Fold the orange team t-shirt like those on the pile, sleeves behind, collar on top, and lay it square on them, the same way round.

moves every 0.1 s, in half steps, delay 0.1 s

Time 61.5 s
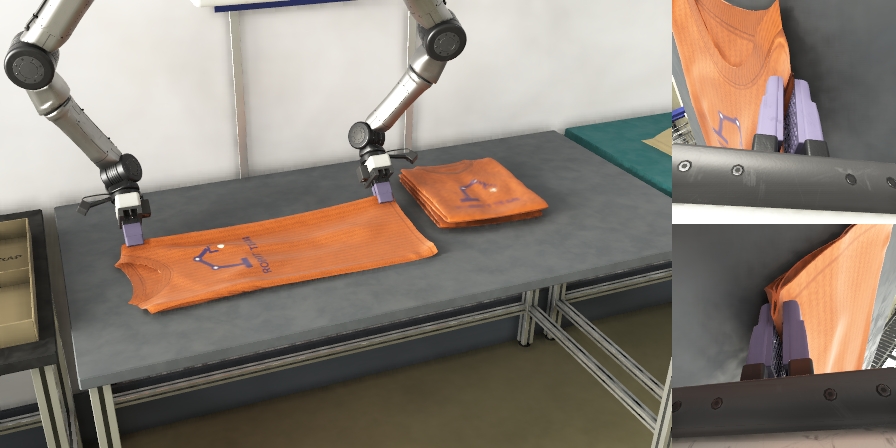C528 R529730706524570433525429434004e560629727 L383730653525570433476571566006e341625665

R499504504 L499504504498502498500
R500500502500500500500
L500500500500500500500
hold
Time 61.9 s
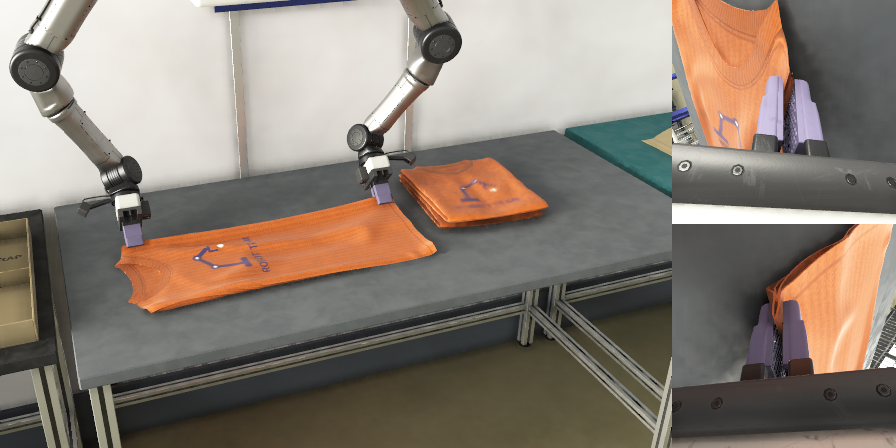C528 R529731707525569432524428435004e559630727 L383731653525569432477572565006e342626666

hold
R500500500
R500500500500500500524 L500500500500500500522
hold
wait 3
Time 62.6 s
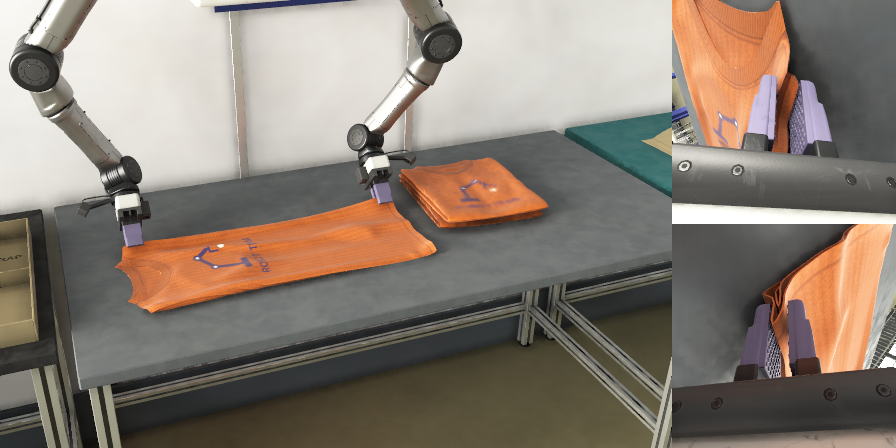C528 R529731707525569432524428435020e559630727 L383731653525569432477572565024e341625666

hold
hold
R497496507 L497496507
R495492513 L495492513
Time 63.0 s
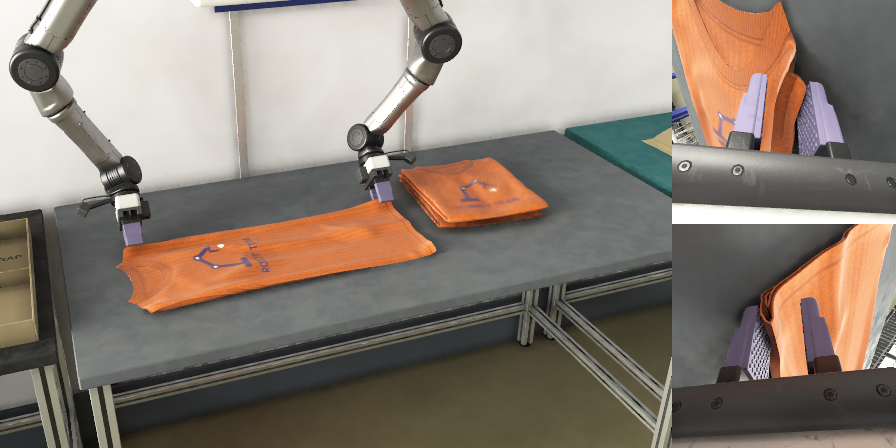C528 R529731707525569432524428435028e559629727 L383731654525569432477572565028e341625666

R492486520 L492486520
R491482523 L491480523
R492478520 L492478520
R494476518 L494476518
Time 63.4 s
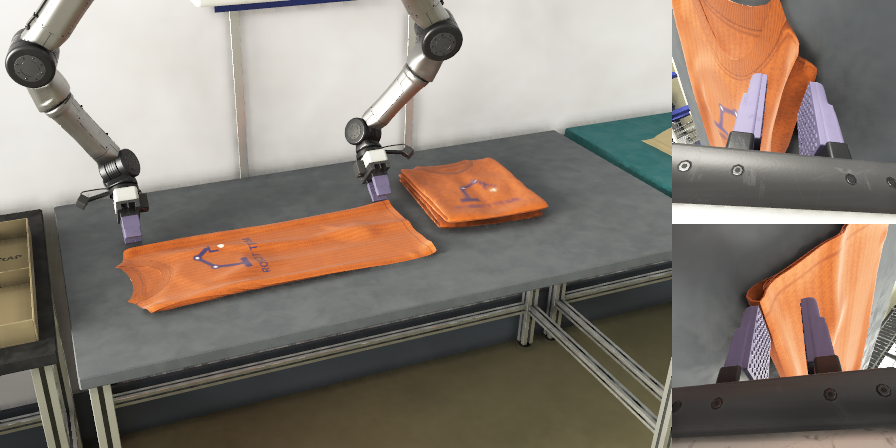C528 R527727712525569432525428435028e560628729 L381727658525569432476572565028e338623667

R497474513509500502500 L497476513509500504500
R496474509518502506500 L496476509518500506500
R499474504520502508500 L497474505520498508500
R499474504520500508500 L499472504520498508500
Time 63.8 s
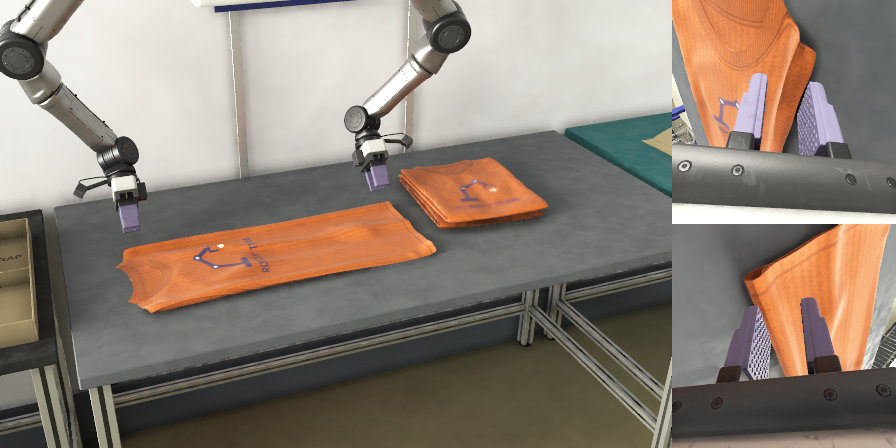C528 R526721714522577440526436428028e567623730 L380721660522577440473564572028e333617665

R497476505516500507500 L499476504516500507500e476474491
R498482500511500504500 L498482502511500504500
R500490500 L498490502507500503500
hold
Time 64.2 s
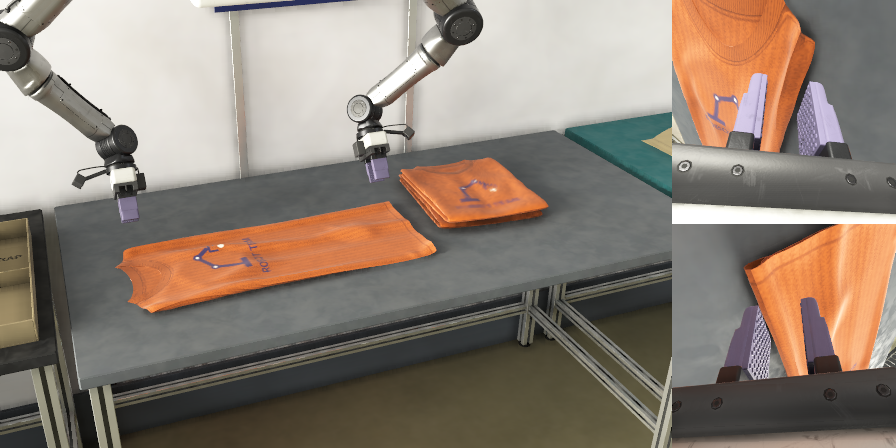C528 R526717715520583447528444422028e572619730 L380717661519583448471556578028e329613663

hold
hold
hold
R496500499500496502540 L507498496500496500540
R489498496503494503540 L515496493500492502540
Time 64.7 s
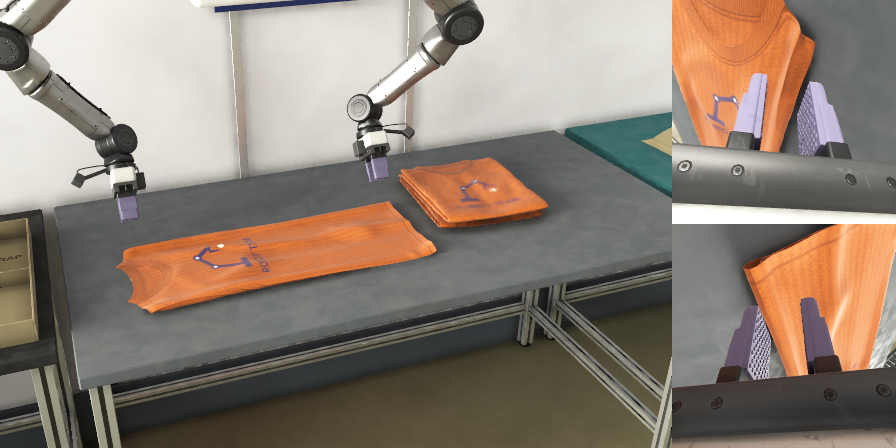C528 R526717715520583447529444423028e572619730 L381717661520583448470556578028e329613662

R484496491503490505540 L522492487501490504540
R481494488503486505540 L527490484503486505540
R476492485503482505540 L533490483504482507540
R470492482504480507540 L539488479504480509540
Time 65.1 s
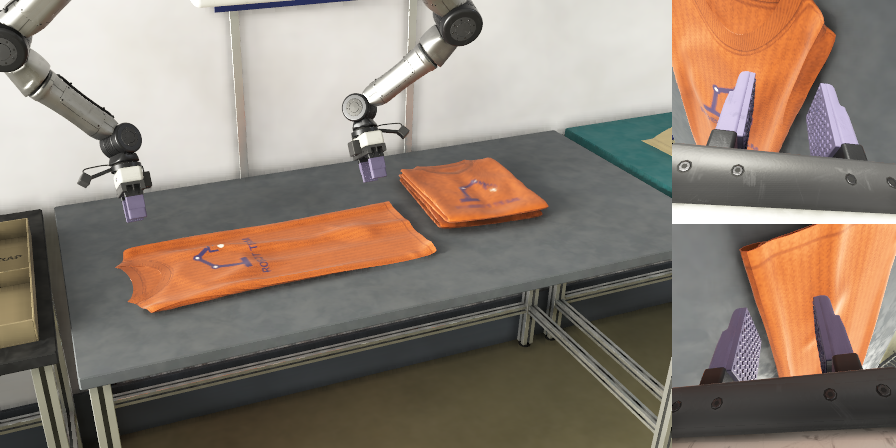C528 R522716712521585452539447425054e570620730 L386715658521585451460553575053e329613659

R465492481504476509536 L546488476504476509537
R461492480504472511500 L553486472504472509500
R458492476504470511500 L558486473504470511500
R458494474504470511500 L560488473506470511500
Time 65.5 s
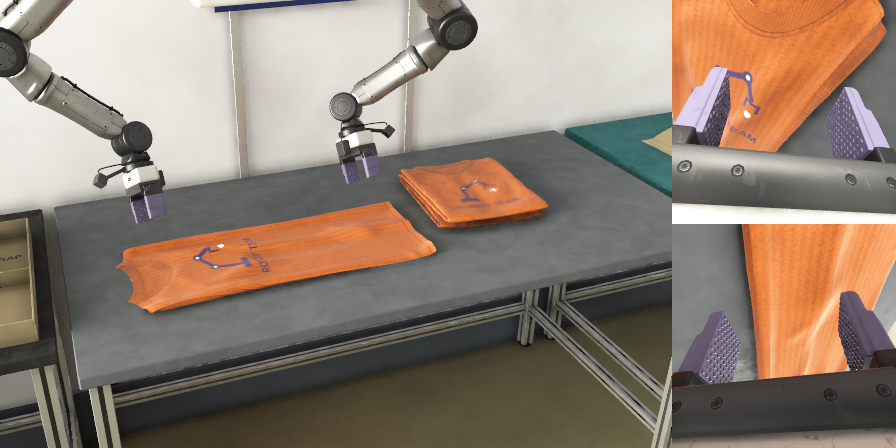C528 R513714708524588459557453433090e567623729 L397712652523588459442547567089e331615652

R458494474505470513500 L562490472506470511500
R458496474507470513500 L562492472504470511500
R456496475506470511500 L560494475505470513500
R456498475504470511500 L560498477507470513500
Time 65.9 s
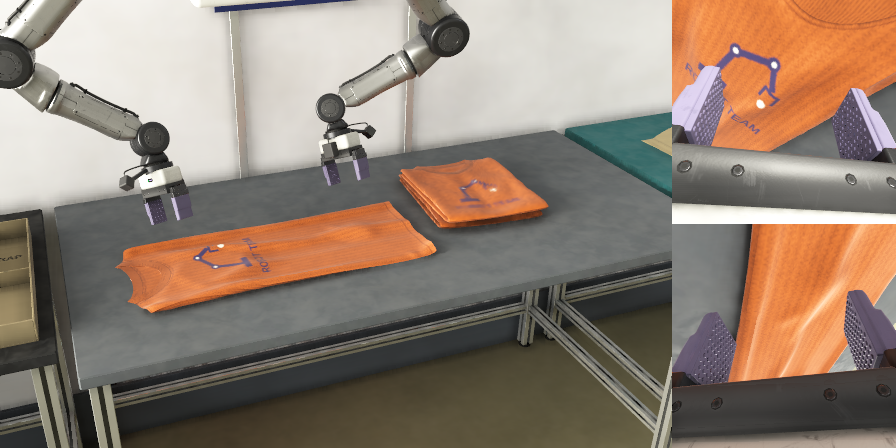C528 R504713702524592468575462446090e561628728 L410711646524592468424538553090e336619644

R456500475504470511500 L560500477506470511500
R458502474505470513500 L562500476504470511500
R455502473505470513500 L562502476504470511500
R455502473506470511500 L565504478506470511500
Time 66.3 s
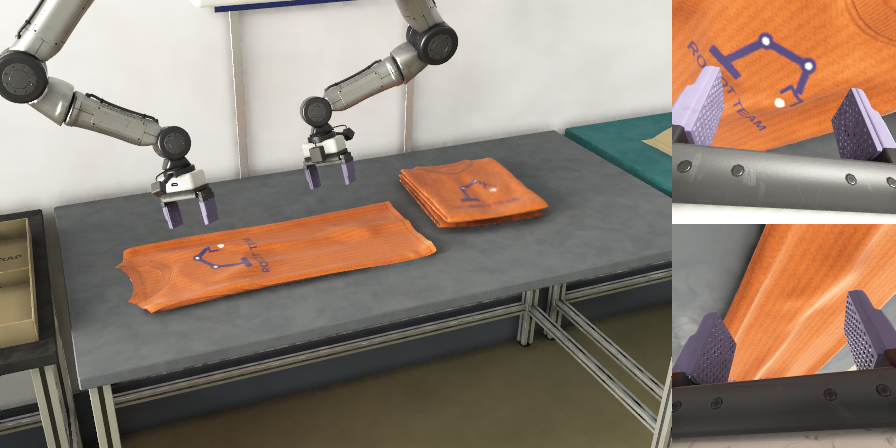C528 R494714697521595477589471464090e554632727 L424711641522595477411529536090e346625634

R455504473506470511500 L565504478505470513500e557524461
R453506473505470513500 L565504480505470513500e561524462
R455508473505470513500 L566506482506470511500e565522461
R455510473506470511500 L565508480506470511500
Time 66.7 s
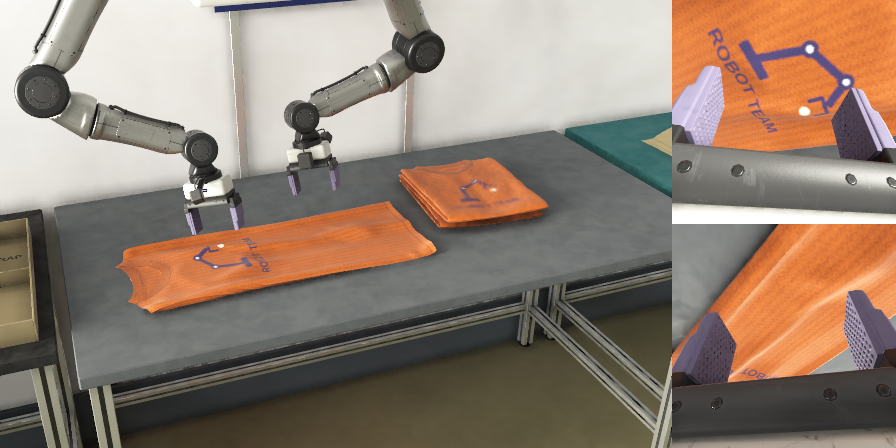C528 R484715691517597486597481484090e546637726 L438712637517597485403519516090e359630625

R455510471506470511500 L565508480504470511500
R455510473505470513500 L564510482505470513500
R458510474505470513500 L564512484507470513500
R458512474504470511500 L562512485506470511500
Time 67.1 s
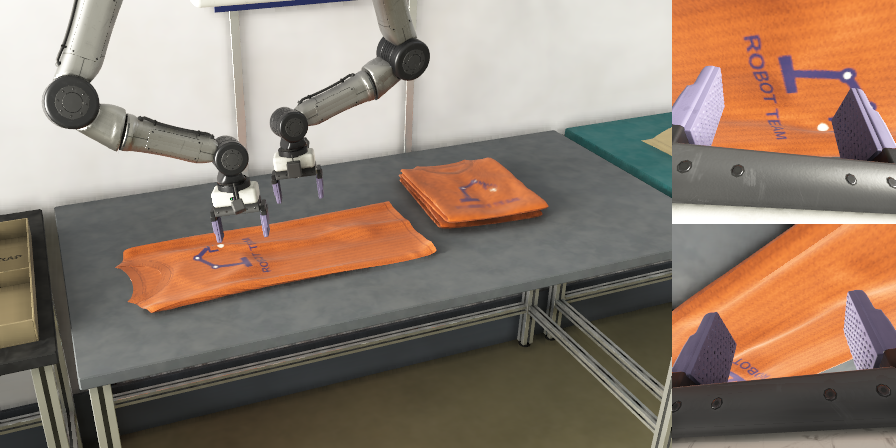C528 R475717685511599493599490506090e537641724 L452714632511599493401510494090e376633617

R458512474506470511500 L559512487504470511500
R458514476507470513500 L557512490504470511500e576504484
R460516478505472513500 L555518490506472511500e574504490
R463520481504474511500 L549524491504474511500
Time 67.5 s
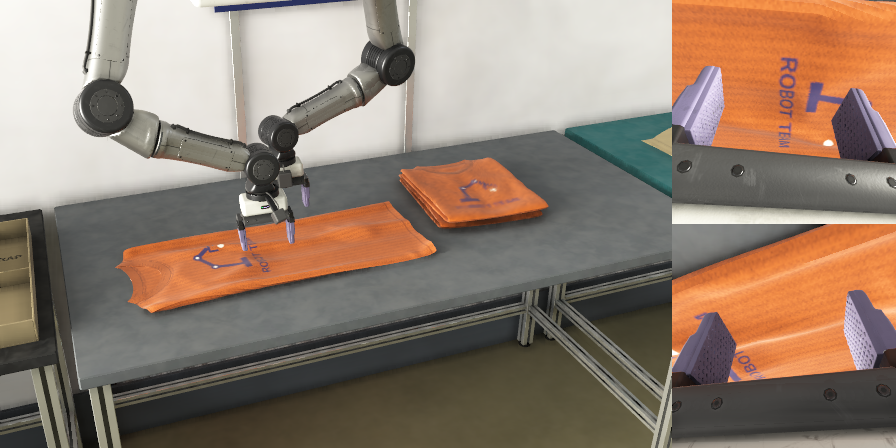C528 R466720680503600499596498528090e528643722 L464718630503600499404503472090e393634612

R470522484503484505500 L541528493502484508500
R474522485 L536530496
R479522488 L530530498
R484520491 L526526496
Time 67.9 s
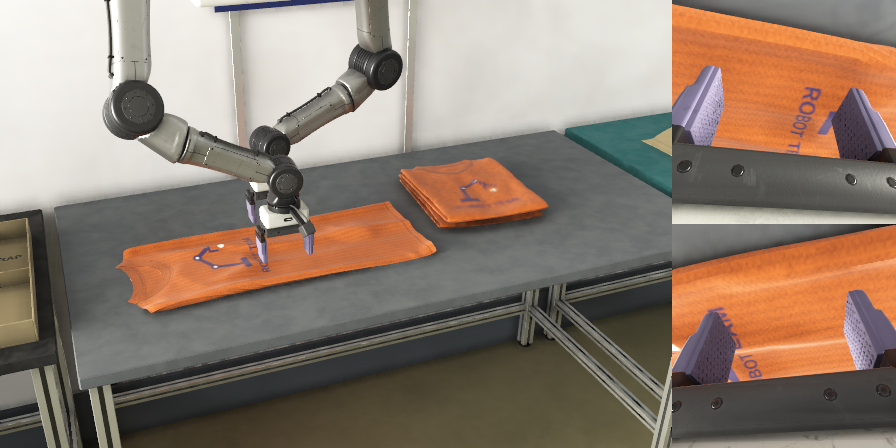C528 R460725677500600501594500535090e521645719 L472724628500600500406499465090e405635614

R488516492 L520520498
R490510494 L514514499
L506508501
R500502500
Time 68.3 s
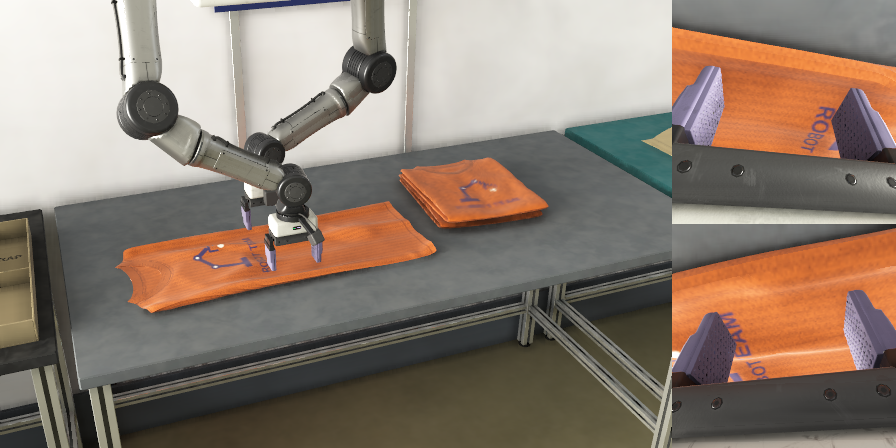C528 R458728676500600501594500534090e518645717 L476728628500600499406500465090e409636616

hold
hold
R500502500
R498510500 L500510500
R498518502 L500520500
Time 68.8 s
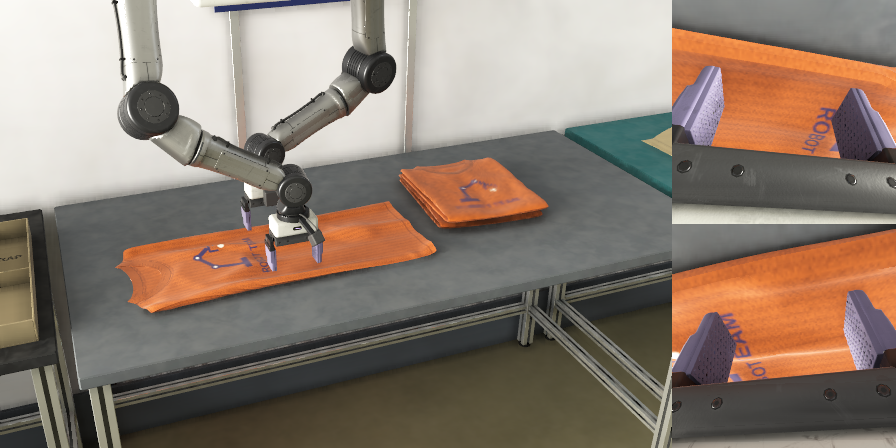C528 R458728676500600501594500534090e518646716 L476728628500600499406500465090e409636616

R499522504 L500524500
R499522504 L500524500
R498520500 L500522498
R498516500 L500518500
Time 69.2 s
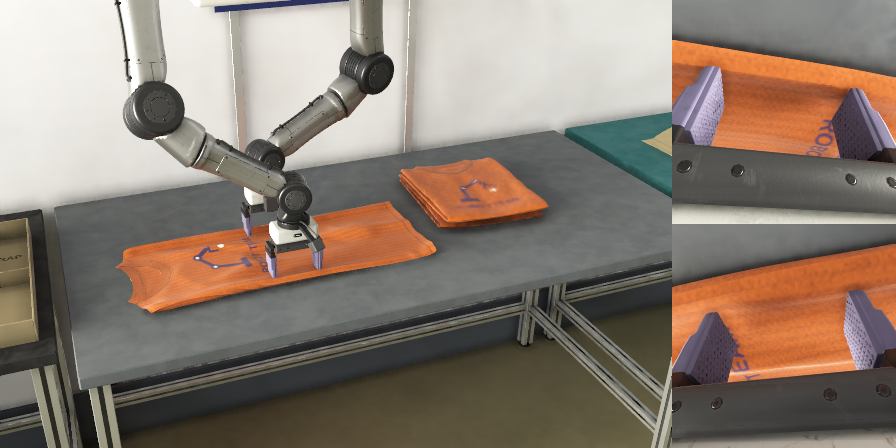C528 R458733676500600501594500534090e516646715 L475733628500600499406500465090e412637619

R500512500 L500514500
L500512500
R502502500 L500510500
R502502502 L498510500
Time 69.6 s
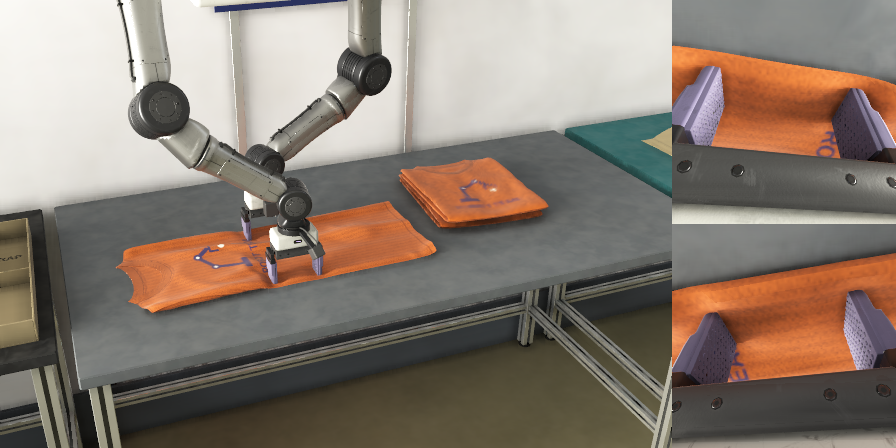C528 R457735676500600501594500534090e516646714 L476736628500600500406500465090e413637620

R502504500 L498508500
R500504500 L498506500
L500506500500500500500
R502504502
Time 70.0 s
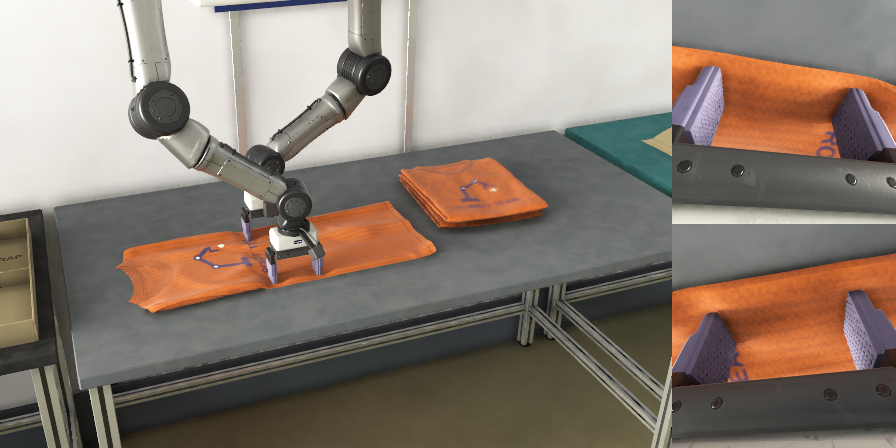C528 R457735676500600501594500534090e515646714 L476736628500600500406500465090e413637619

L498504500
hold
R500506500500500500500
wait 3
R502504502500500500490 L500506500500500500490
R502504502500500500490 L500506500500500500490
R502506500500500500490 L498504500500500500490
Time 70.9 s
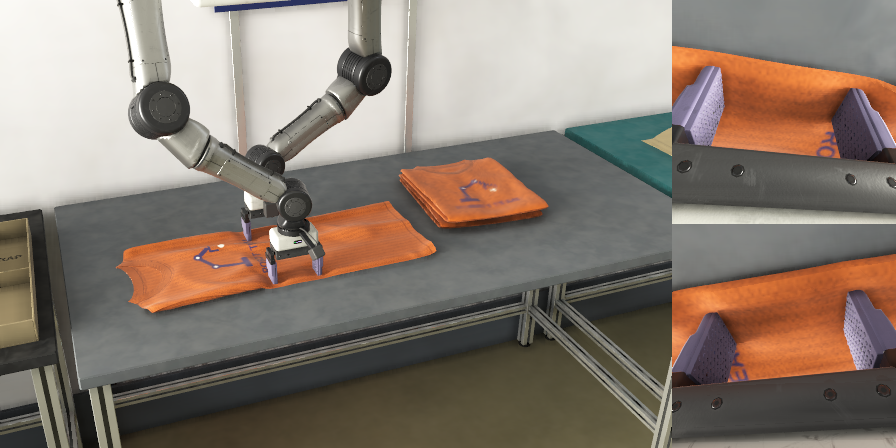C528 R457735676500600500594500534090e516646714 L476736628500600500406500465090e413637619

L498506500500500500490
L498506500
R500504502500500500490 L498506500500500500503
hold
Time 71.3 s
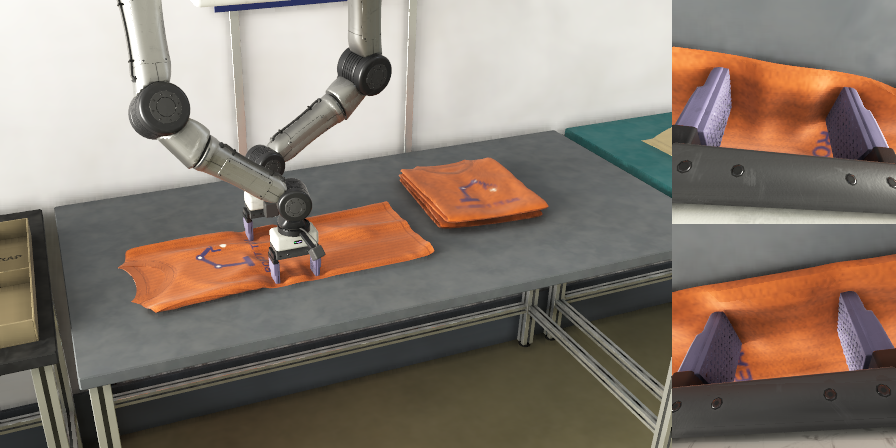C528 R457735676500600500594500534080e516646714 L476736628500600500406500465079e413637619

R502506502
R502506502500500500492 L498506500498500500493
L498506500498500500490
L498506500500500500490
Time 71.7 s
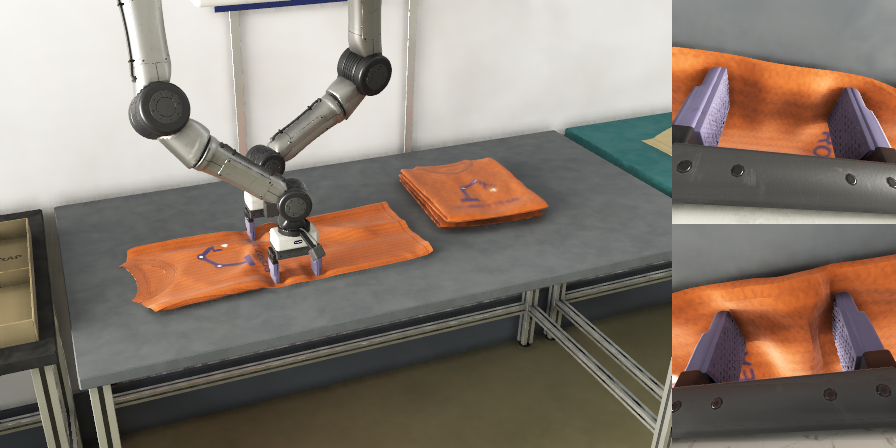C528 R457735676500600500594500534072e516646714 L476736628500600500406500465082e413637619

L498506500500500500490
hold
hold
R500506502500500500490 L498506500500500500490
R500506502500500500490 L498506500500500500490
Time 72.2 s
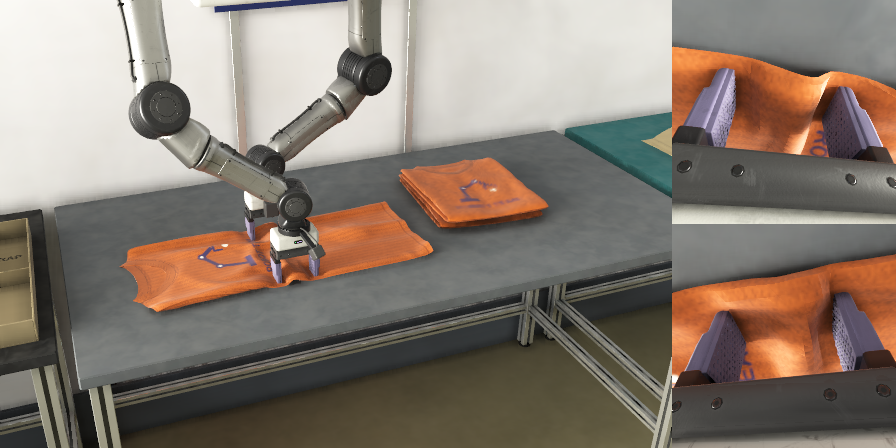C528 R457735676500600500594500535072e516646714 L476736628500600500406500466072e413637619

R500506502500500500490 L498508500500500500490
L498506500500500500493
L496506501500500500503
R502506502500500500503
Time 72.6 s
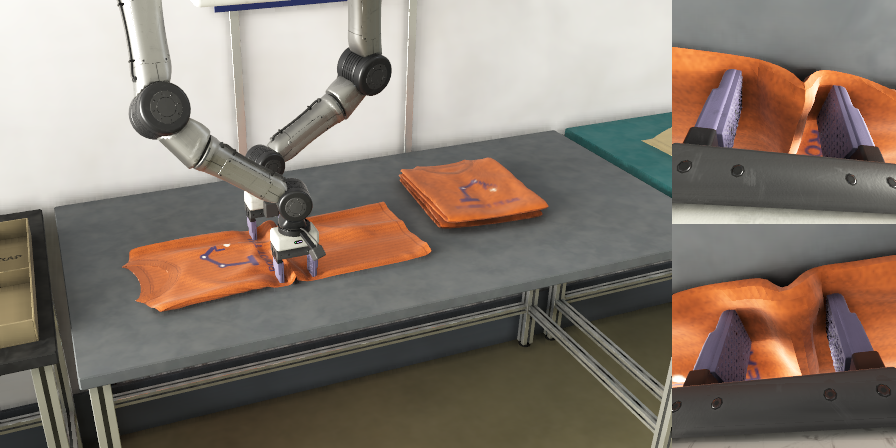C528 R457735676500600500594500535063e515646714 L476736628500600500406500466063e414637619

R502506502500500500493 L496506501498500500493
R502506502502500500490 L496506501498500500490
R502506502502500500490 L498506500500498500490
R500506502500500500500
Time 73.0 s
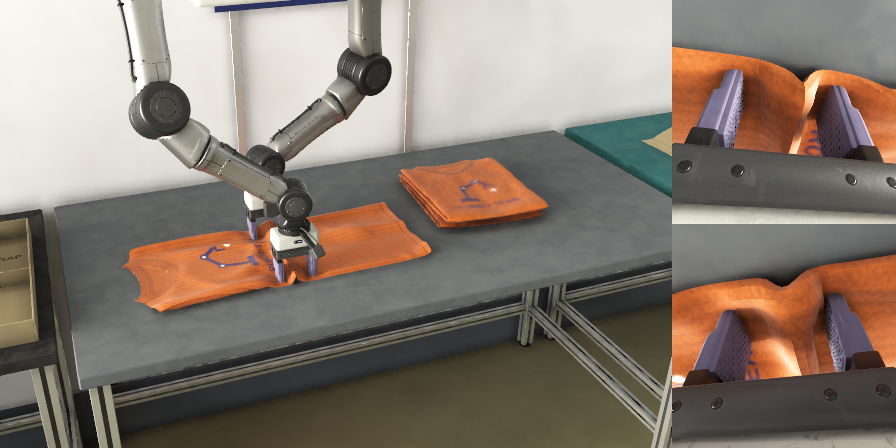C528 R457735676500600501594500535056e515646714 L476736628500600500406500465056e413637619

L498508500
hold
R502504502500500500492 L496506501500500500492
hold
R500506502
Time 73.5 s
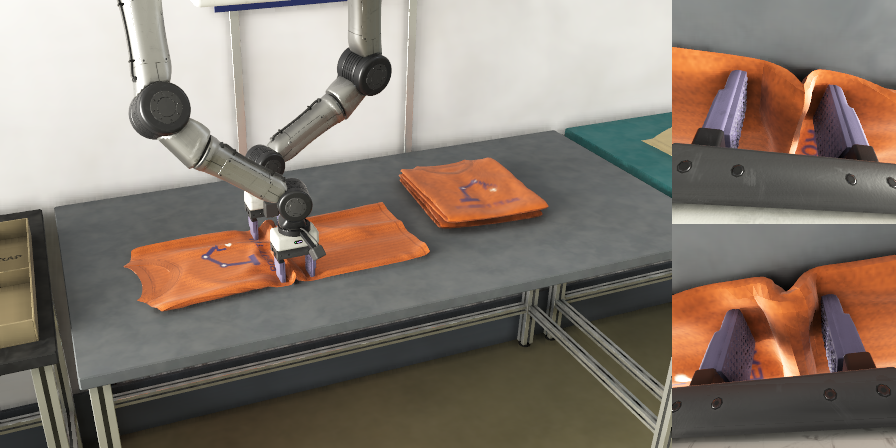C528 R457735676500600500594500535056e516646714 L476735628500600500406500465056e413637619

hold
hold
L498508500
R502506502500500500490 L498508500498500500490
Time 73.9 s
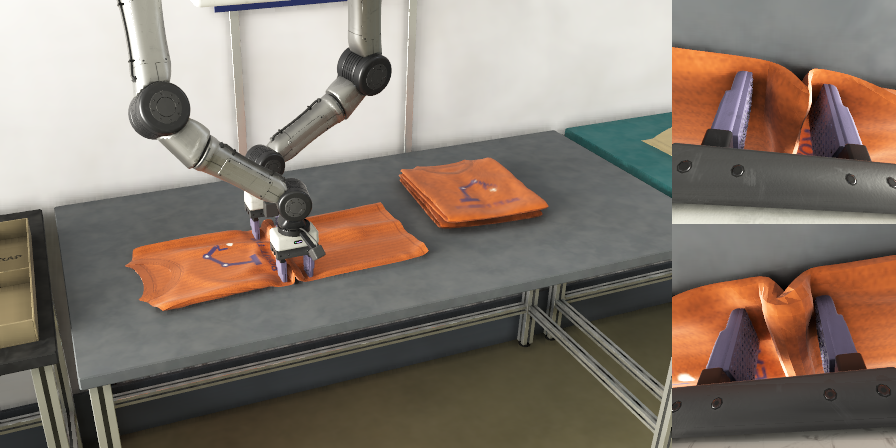C528 R457735676500600500594500535048e515646714 L476736628500600500406500465048e414637619

L498508500498500500490
R502506502500500500503 L498508500500500500500
L496506501500500500503
R502504502502500500494 L496508501500500500493
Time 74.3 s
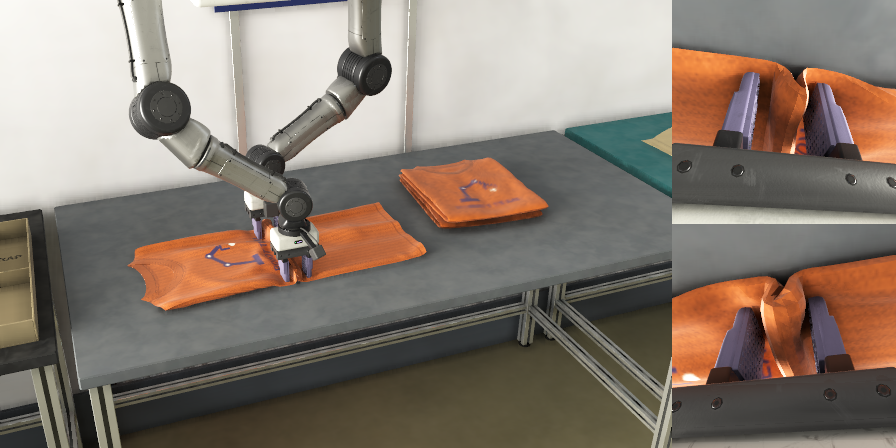C528 R457735676500600500594500535038e516646714 L476736628500600500406500465041e414637619

L496508501500500500490
R500506502 L496506501500500500490
R500506502 L496508501500500500490
hold
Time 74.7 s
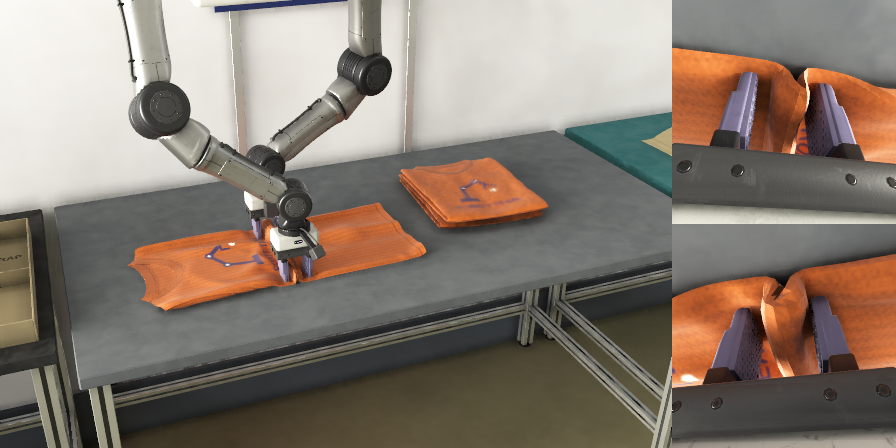C528 R457735676500600501594500535035e515646714 L476736628500600500406500465037e413637619

L498506500
R502506502500500500490 L498508500498500500491
R502506502500500500490
hold
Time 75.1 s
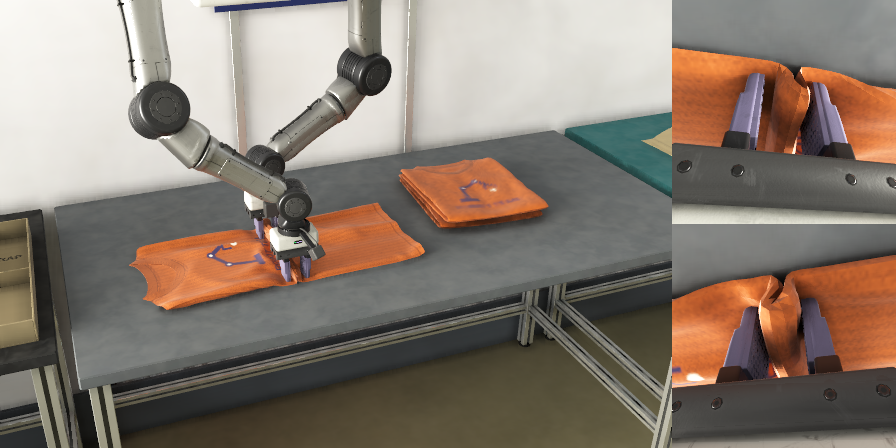C528 R457735676500600500594500535024e516646714 L476736628500600500406500465032e414637619

L498506500
hold
L496508501
R502506502500500500492 L496508501500500500490
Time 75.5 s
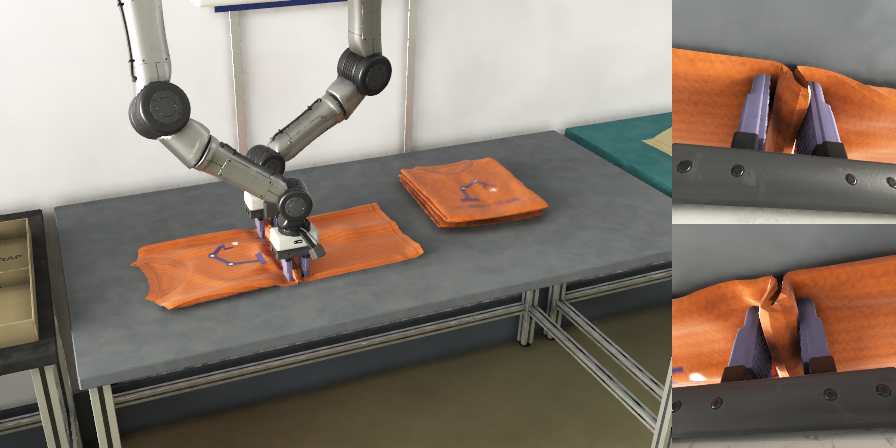C528 R457735676499600500594500535024e516646714 L476735628500600500406500465024e414637619

L496506501500500500490
R500506502
R500500500 L500500500500500500503
hold
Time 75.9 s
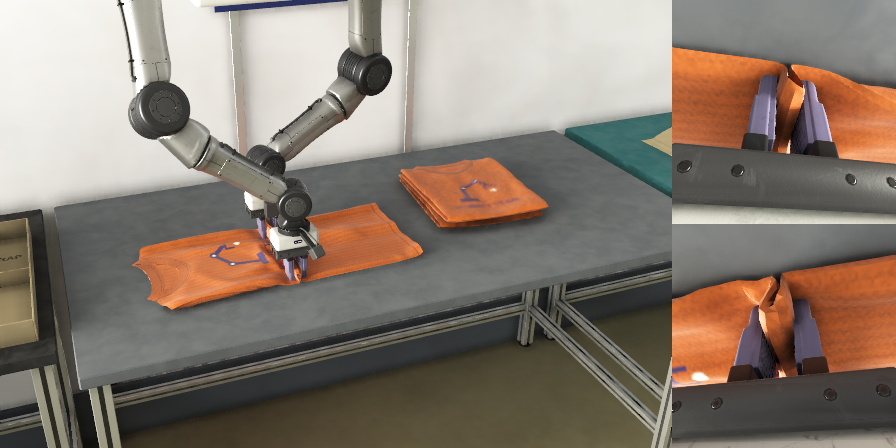C528 R458735676500600500594500535017e516646714 L476735628500600500406500465017e413637619

hold
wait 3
R498504500 L498504500
L498508500
R500504500 L500508500
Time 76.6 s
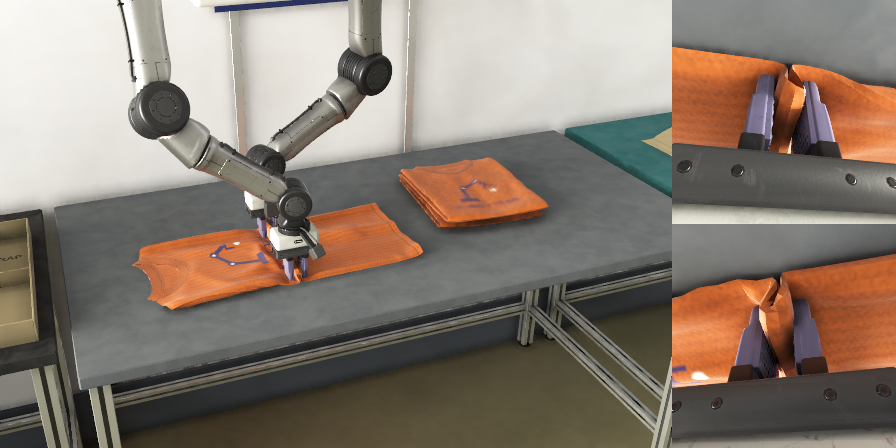C528 R458735676500600500594500535017e516646714 L476735628500600500406500465018e413637619

R500506500500500500492 L498508500500500500491
R500504500500500500492 L498508500500500500491
R500504500500500500492 L498506500500500500491
hold
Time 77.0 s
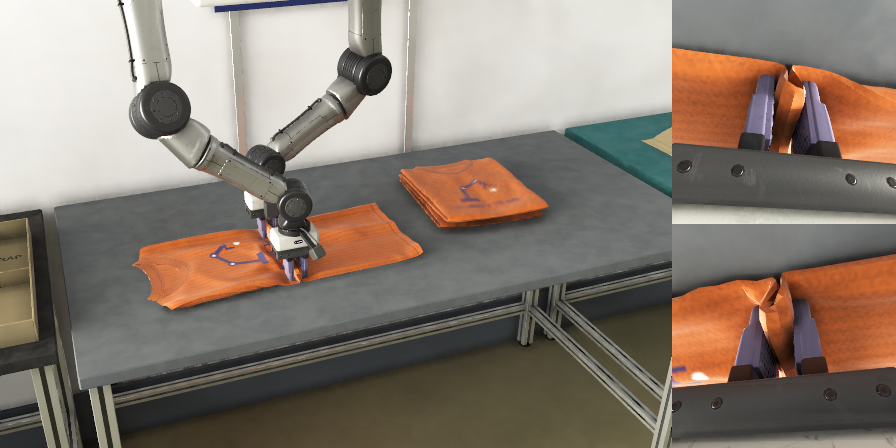C528 R458735676500600500594500535017e516646714 L476735628500600500406500465012e414637619

L498506500500500500494
R500504502500500500494 L498504500500500500494
R500504502500500500495 L498504500500500500494
R500504502500500500495
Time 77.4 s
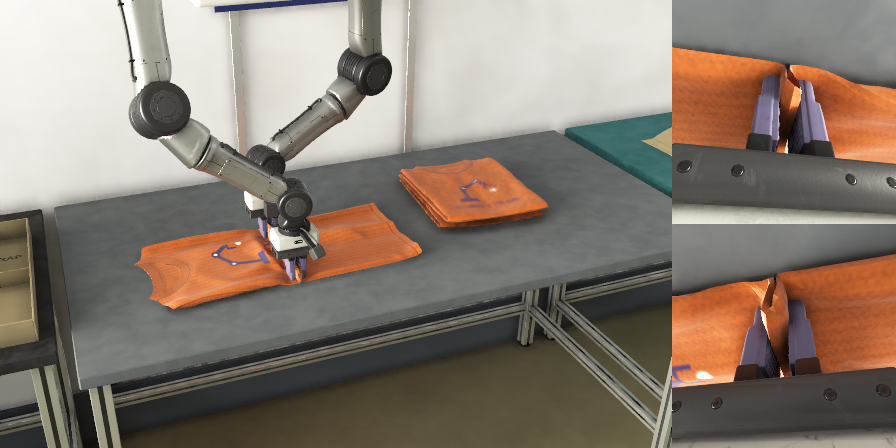C528 R457735676499600500594500535008e516646714 L476735628500600500406500466010e414637619

L498506500500500500495
R500506502
hold
L498504500
hold
R500504502 L498506500
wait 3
R500502502 L498502500
R500492502e498488498 L498492500e501488504
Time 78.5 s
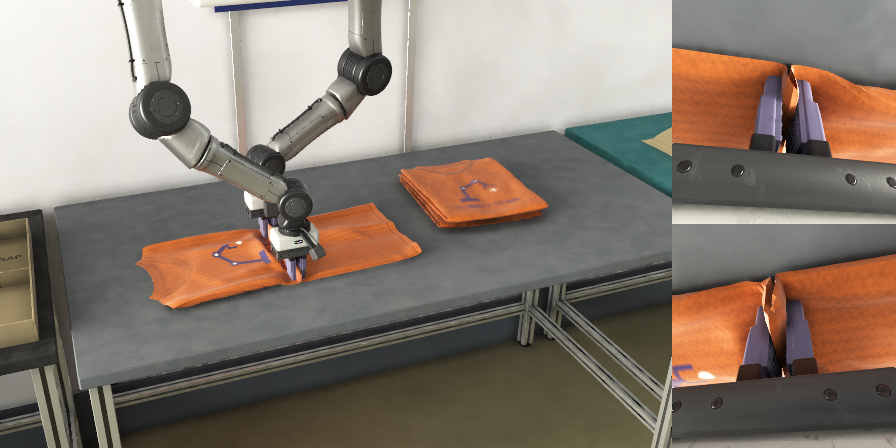C528 R457735676499600500594500535008e516646714 L476735628500600500406500465008e414637619

R500476502e498470498 L498476500e503472503
R500460502e500458500 L500460500e500458500
R500450500e503456503 L502448500e497456495
R500450500e503458503 L502450500e495456495
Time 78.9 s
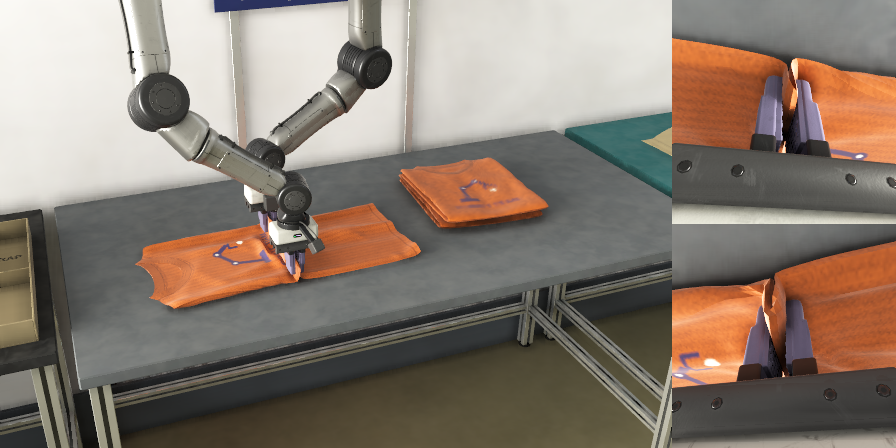C528 R457728676499600500594500535008e516638715 L476729628500600500406500465008e413629619

R500456500e502460500 L500458500e498458498
R500462500e500460498 L500462500e500460502
R500472500e495460495 L500470500e506462507
R500486500e493474495 L500486500e508476509
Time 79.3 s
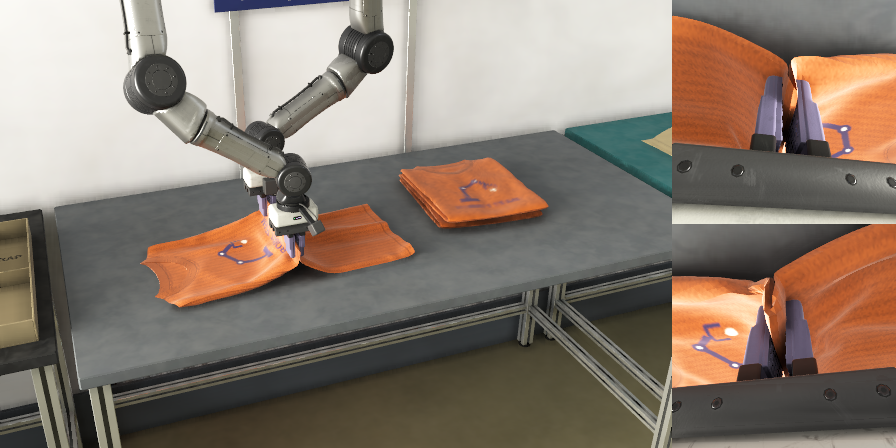C528 R458719676499600500594500535008e516630715 L476719628500600500406500465008e413621619

hold
hold
hold
hold
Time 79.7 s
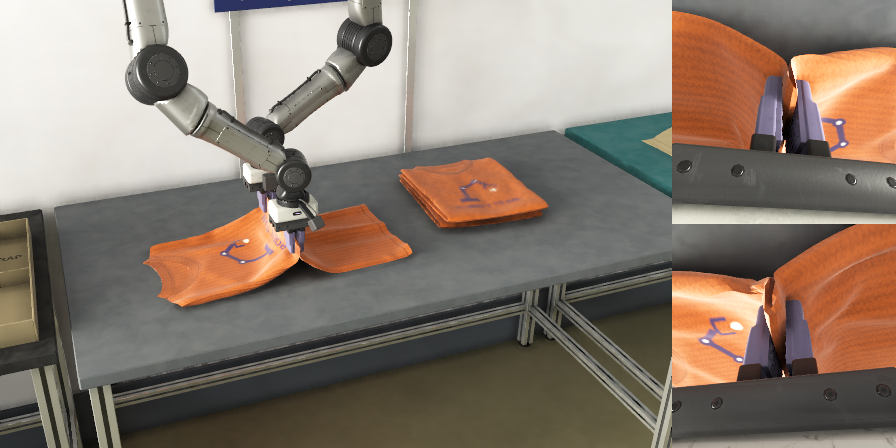C528 R458718676499600500594500535008e516629714 L476719628500600500406500466008e414620620

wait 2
R500494500 L500492500
R500488500500500498500 L500484500500498498500
R500480500 L500478498
R500474500 L500474498
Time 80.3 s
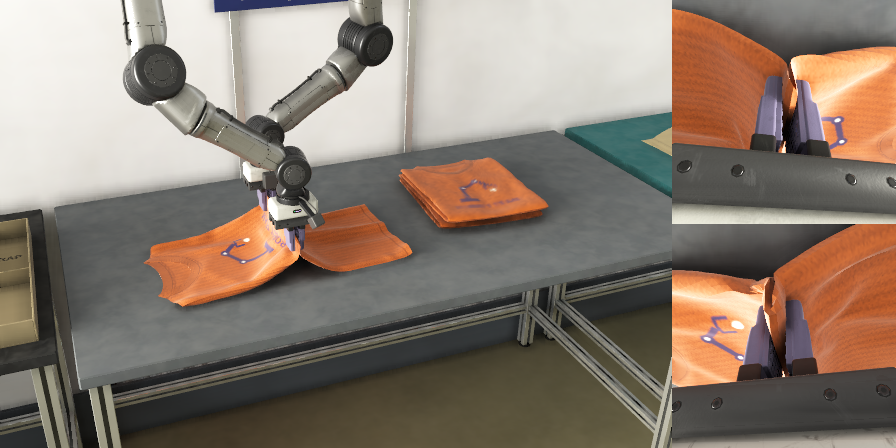C528 R458716676500600500594500535008e516628715 L476716628501600500406501465008e412619618

R500468500 L502468500
R498464500 L500464500
R498458502 L498458500
R500454500 L500452500
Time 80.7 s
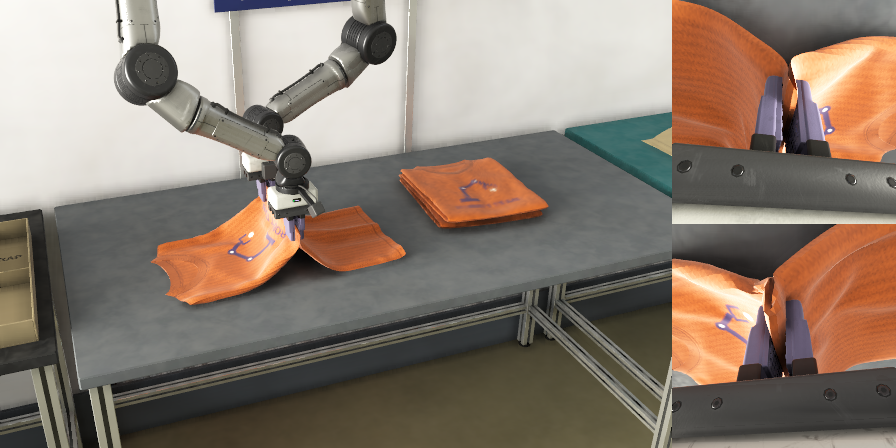C528 R457709676500600500594500535008e519628718 L476709628501600500406501465008e408617613

R500448500 L502448500
R498446502 L500446500e482490481
R499444504 L498446500e482490483
R500444502 L498446502500500502500e486488483
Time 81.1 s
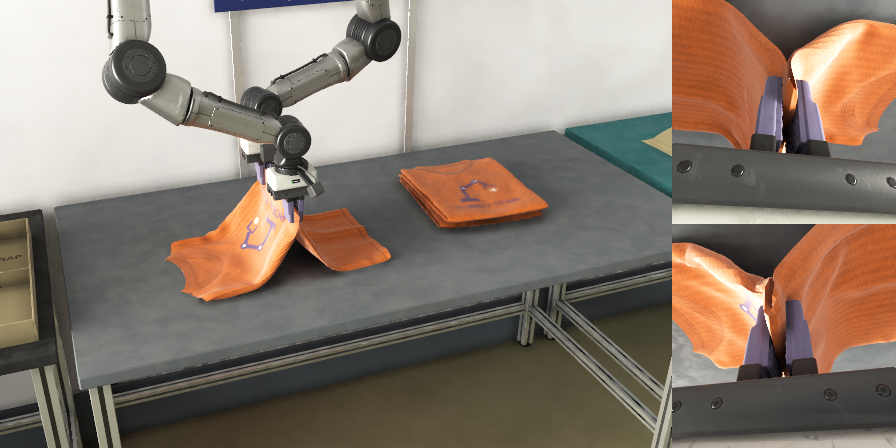C528 R457698677500600500594500535008e522627721 L476698628501600500406501465008e404614609

R500446500 L500446500
R500448502 L500446500
R499450504 L500448502
R499450504 L498450502500502500500
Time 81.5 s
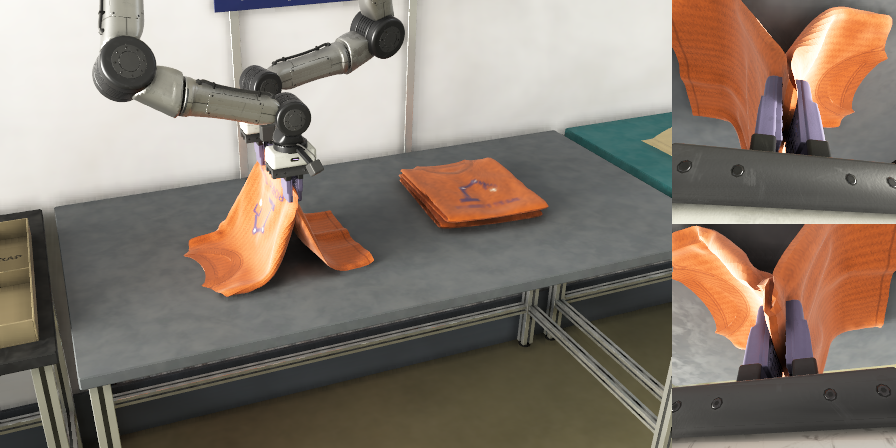C528 R457686677500600500594500535008e524626723 L476686628500600500406500465008e402611604

R498452502500502500500 L498452500
R499454504 L497454503500502500500e492494490
R502456510498506502500 L493456506500506502500e489496494
R505456515498512502500 L486456509499512504500e487496497
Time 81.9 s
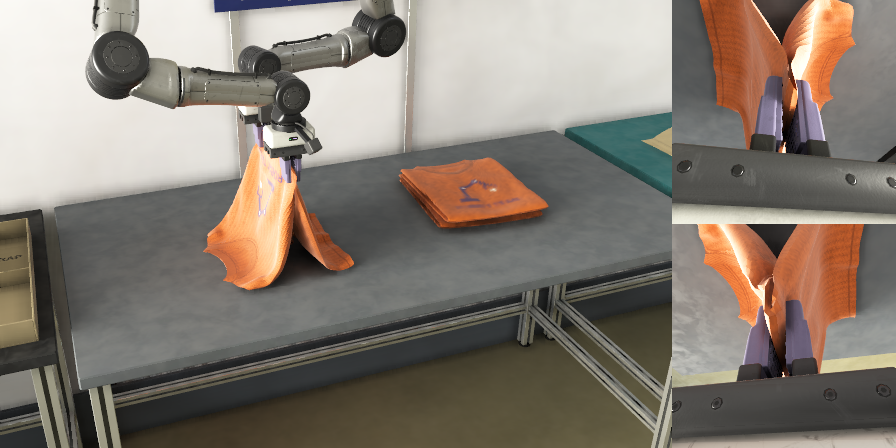C528 R457675678500600500594500534008e525625725 L475675629500600500406500466008e400610602

R511456520499518504500 L478456511499518504500e481498498
R511456524499524506500 L470458515499524506500e478502503
R514460528499528506500 L465460518499528506500
R515462530499530506500 L463462520498528509500
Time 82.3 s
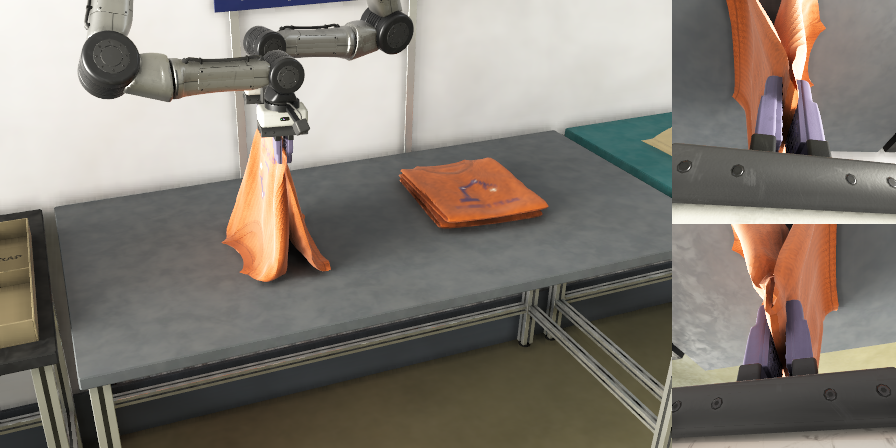C528 R459666683496600499598504519008e532623727 L470666632496600499402496481008e395610602

R515466530500528508500 L462466523500528508500
R515470530500528508500 L464470524500528508500
R514474526500528508500 L463474526500528510500
R511476524500528508500 L466478530500528510500
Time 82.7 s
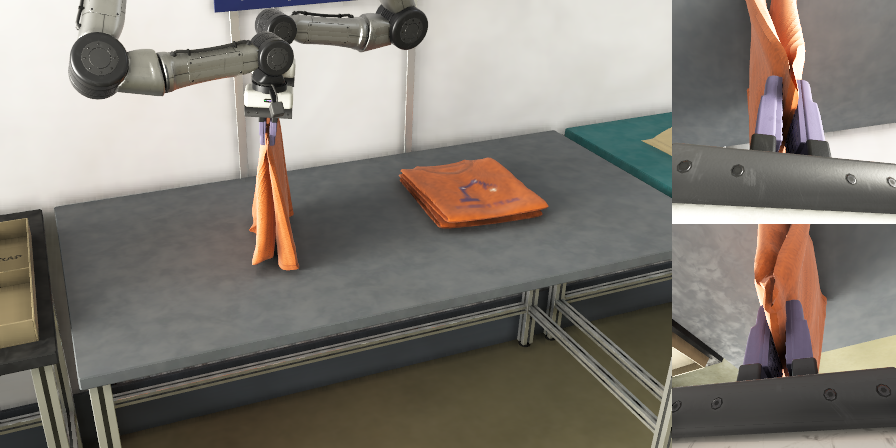C528 R463659689490599500599510498008e540621727 L461659637490600500400490502008e390611605

R511478524502526508500 L466480530502526510500
R512480526502526510500 L464480532502526510500
R512482526502528510500 L462480535502528510500e487502507
R512482526503530512500 L462482541502528510500e493496495
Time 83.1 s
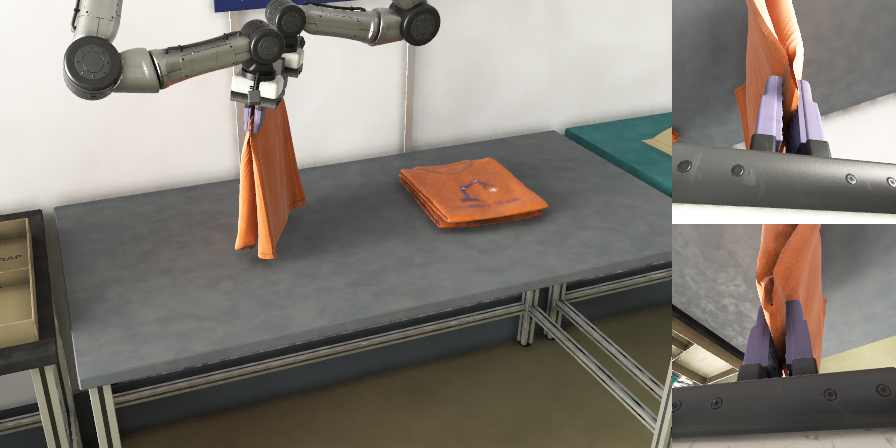C528 R465654694483599504596517478008e548618726 L454654644484599504404483522008e387613609

R509484525504528511500 L461484539503528512500e497492488
R510484527504528511500 L462484543504528511500e499490488
R510484527504528511500 L463484545506530511500e501490485
R509486525506528511500 L463486549506530511500e501492487
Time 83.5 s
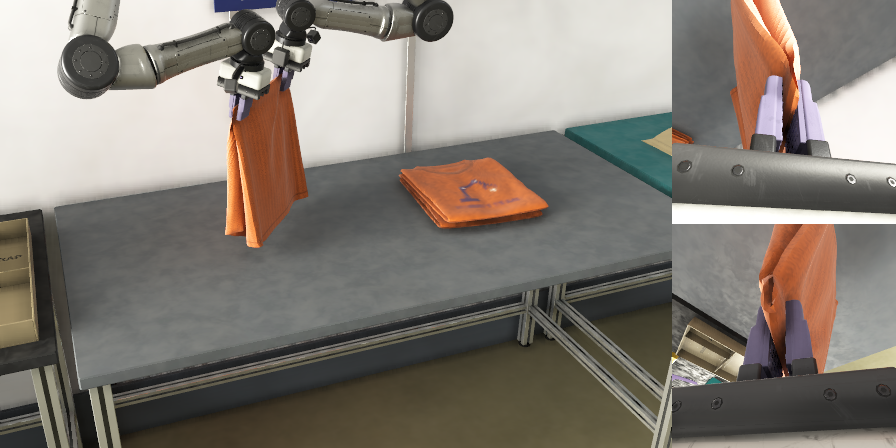C528 R468650700477597511588526459007e555616725 L445650653478597510412476541008e386611606

R507486523506528511500 L463486549506528511500e504492489
R507486523506528511500 L464486551508526510500e504490489
R507486525506528509500 L466488552508526510500e506492489
R505486523508528509500 L468488552508528510500e497500503
